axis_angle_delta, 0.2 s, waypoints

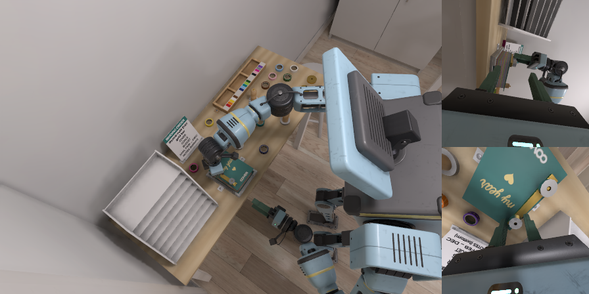R 616 -25 82, 0 -1 -100, -46 89 -1, 35. L 436 87 70, 91 -42 1, 0 2 100, 60. Base. Camera 417 404 1224, 16 -42 -89, -98 -18 -9

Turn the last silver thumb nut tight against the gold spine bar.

right position: 0.0 0.0 0.0; rotation: -0.10 -0.02 -0.99 0.2; gripper: 1.5
base: 0.0 0.0 0.0
